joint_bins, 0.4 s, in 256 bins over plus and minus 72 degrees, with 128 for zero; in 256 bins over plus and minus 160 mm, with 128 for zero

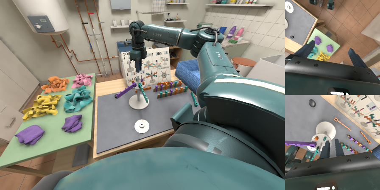R joints 106 59 -101 81 -82 95 -1, 503 -394 248, -1 0 -100, 38 -92 0, 18. L joints -26 142 60 87 -44 107 -137, 387 228 506, 0 0 -100, 0 100 0, 110. Torso joints 442. Base. Head -42 44. Camera 91 -55 543, 54 -48 -69, -67 -74 0

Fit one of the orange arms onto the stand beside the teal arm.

106 118 128 103 124 108 49 49 128 128 128 128 128 128 128 255 128 128 128 128 128 128
